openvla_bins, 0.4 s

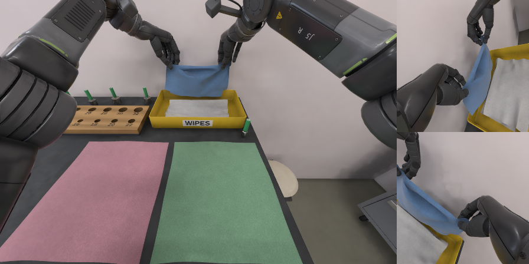R 88 -234 467, -7 58 81, -16 -81 57, 3, tips 15 48 123, 21 62 125, 4 70 124, -13 62 122, -27 64 110. L -102 -235 470, 18 65 74, -74 58 -34, 0, tips 17 -48 123, 21 -70 125, 4 -56 126, -12 -59 122, -28 -61 110. Base. Head 0 22. Camera 307, 0 -73 -68

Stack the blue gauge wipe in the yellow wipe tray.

128 130 130 128 128 129 0 128 128 128 128 128 128 128 128 128 128 128 128 128 128 128 129 134 132 128 128 128 0 128 128 128 128 128 128 128 128 128 128 128 128 128 128 128 128 128 128 128 128
